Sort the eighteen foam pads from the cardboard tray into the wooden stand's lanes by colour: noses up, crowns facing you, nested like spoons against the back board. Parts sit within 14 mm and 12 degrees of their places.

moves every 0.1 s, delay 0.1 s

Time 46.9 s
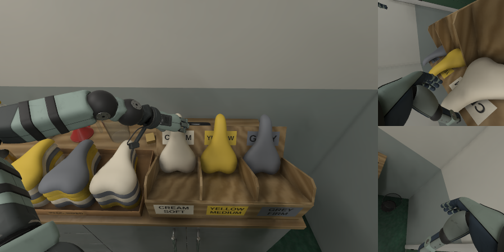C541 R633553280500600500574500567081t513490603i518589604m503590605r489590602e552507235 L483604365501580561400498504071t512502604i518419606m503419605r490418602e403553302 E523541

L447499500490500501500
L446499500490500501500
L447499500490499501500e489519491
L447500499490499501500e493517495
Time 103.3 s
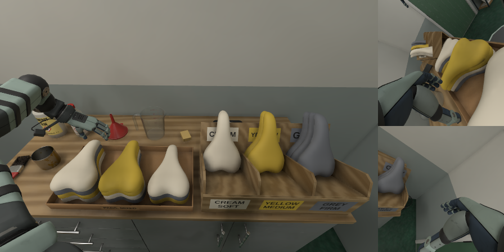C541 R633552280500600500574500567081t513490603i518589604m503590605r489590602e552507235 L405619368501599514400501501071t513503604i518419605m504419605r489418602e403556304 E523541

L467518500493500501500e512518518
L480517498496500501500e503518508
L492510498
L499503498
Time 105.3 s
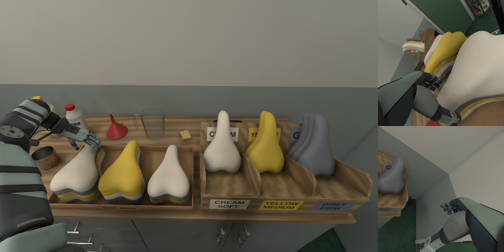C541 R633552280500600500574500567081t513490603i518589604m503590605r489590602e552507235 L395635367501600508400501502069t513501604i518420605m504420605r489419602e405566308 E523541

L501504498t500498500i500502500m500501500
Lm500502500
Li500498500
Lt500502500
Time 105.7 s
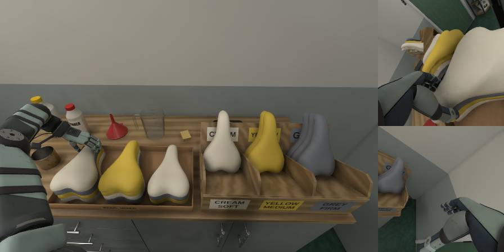C541 R633552279500600500574500567081t513490603i518589604m503590605r489590602e552507235 L395637367502600508400502502063t513498604i518423605m504422605r489421602e404568308 E523541

Lt500498500i500503500m500501500r500502500
Lt500495500i500505500m500505500r500505500
Lr500505500
L501499498t500495500i500505500m500505500r500505500
Lt500495500i500505500m500505500r500505500
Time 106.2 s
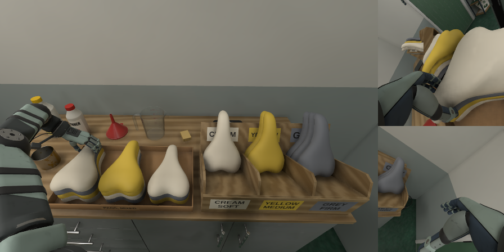C541 R633552280500600500574500567081t513490603i518589604m503590605r489590602e552507235 L395637367502600508400502502055t513494604i518427605m504426605r489426602e404568308 E523541

Lt500495500i500505500m500505500r500505500
Lt500501500i499500500m500505500r500505500
Lt499500500m499500500r500505500
Lt500491500i500505500m500501500
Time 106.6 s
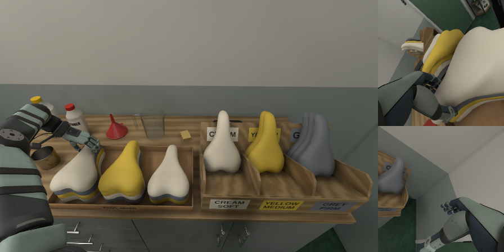C541 R633552280500600500574500567081t513490603i518589604m503590605r489590602e552507235 L395637367502600508400502502051t513493604i517429605m504431606r489432602e404568308 E523541

Lt501482498i500510499m500503499
L501497498t502476497i500513499m500506499r500503500
L501491498t502478497
L501482498t502478496i500514499m500508499r500504499
L502469498
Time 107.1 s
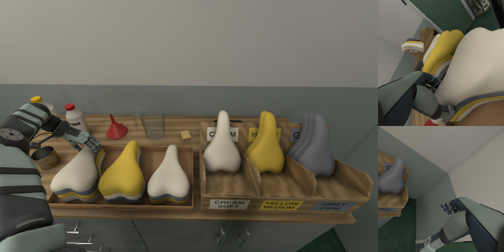C541 R633552279500600500574500567081t513490603i518589604m503590605r489590602e552507235 L395636367502600508400502502047t513490605i517430605m503431605r489434602e404567308 E523541

L506458498t501479496r500504499e501474494
L517453499503500500500e500467488
L528454497505500500500e498466483
L538459497506500500500e495470479
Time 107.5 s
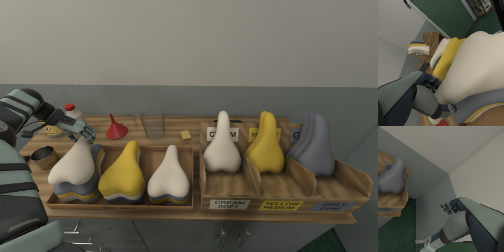C541 R633552279500600500574500567081t513490603i518589604m503590605r489590602e552507234 L398621368502599510400502502043t514488605i517432606m503433605r489435602e404556304 E523541

L545465497507500500500e491479477
L549471498508501500500
L551476498509501500500
L553479499509500500500e486510488
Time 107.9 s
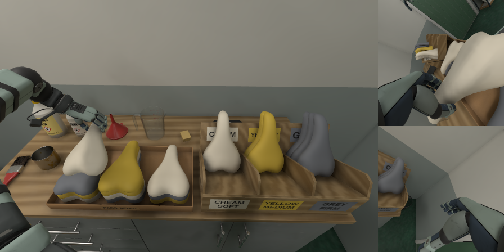C541 R633552280500600500574500567081t513490603i518589604m503590605r489590602e552507235 L419605368502597522400501503041t514486604i517433606m503434605r489436601e398547293 E523541

L554481498510500500500t500479495i500515497m500508498r500503500e488517495
L554483498510500499500e492519501
L555484498510500499500e497516506
L555486498510500500500e501511509
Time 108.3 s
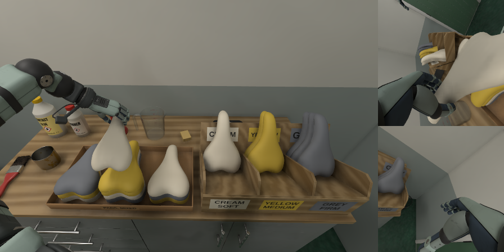C541 R633552280500600500574500567081t513490603i518589604m503590605r489590602e552507235 L439598368502594535400501503038t513486604i518434605m503435605r489437602e395552292 E523541

L555487497510501500500e505505511
L556488497511501499500t500480495r500503500
L556489498511501499500
L557489498511500499500
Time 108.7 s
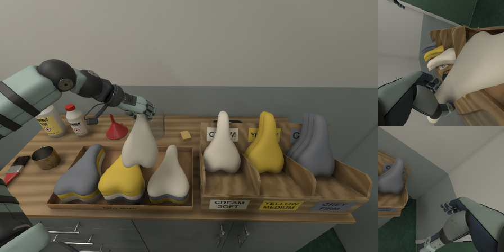C541 R633552280500600500574500567081t513490603i518589604m503590605r489590602e552507235 L462593369501588548400500503036t513484604i518436605m503436605r489438602e397555296 E523541

L557490497511500499500
L557492497511501500500t501481496r501504500
L557493497511501500500
L557493497512501499500
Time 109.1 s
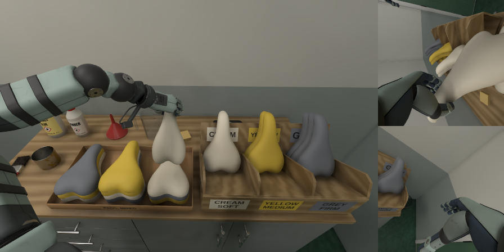C541 R633552280500600500574500567081t513490603i518589604m503590605r489590602e552507235 L486589369501579562400499503034t512483604i518437605m503437604r489439602e406546301 E523541

L556493498512501499500
L556494497512501500500i499511498r500504499
L556495497512500500500
L555496497513500500500
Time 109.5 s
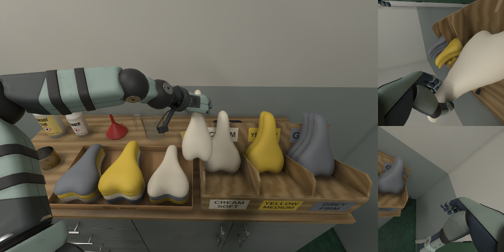C541 R633552280500600500574500567081t513490603i518589604m503590605r489590602e552507235 L510586369502567574400499504032t512482604i518437605m503438604r490439602e423537308 E523541

L552496497513500500500e549493510
L541497496510501500500t501481495i500513498m501507500
L528498497507501499500
L513498498
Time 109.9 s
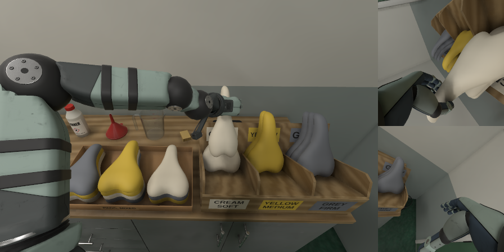C541 R633552279500600500574500567081t513490603i518589604m503590605r489590602e551507235 L533584369502552585400498504030t513481604i517438605m504439605r490440602e444532312 E523541

hold
L498499499501500500500
hold
hold
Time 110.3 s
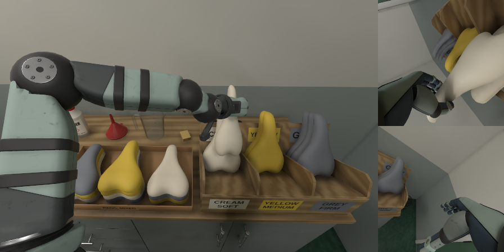C541 R633552279500600500574500567081t513490603i518589604m503590605r489590602e551507235 L535584369503550587400498504029t513481604i517440605m504440605r490441602e446532312 E523541

Lt501487497i500507498m500503499
hold
hold
L498499500
